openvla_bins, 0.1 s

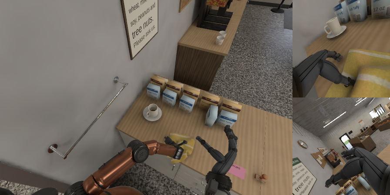R 213 114 464, -29 -77 56, 95 -32 5, 81, tips 13 -10 103, 18 89 104, 3 90 105, -11 90 102. L 198 348 1155, 34 36 87, 67 56 -49, 71, tips 12 3 104, 20 -81 105, 5 -79 105, -8 -34 55. Camera 1147, -6 -62 -78

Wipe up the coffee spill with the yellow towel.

128 128 128 128 128 128 255 128 128 128 128 128 128 128 128 128 128 128 128 128 128 128 128 128 128 216 128 128 128 128 128 128 128 128 128 128 128 128
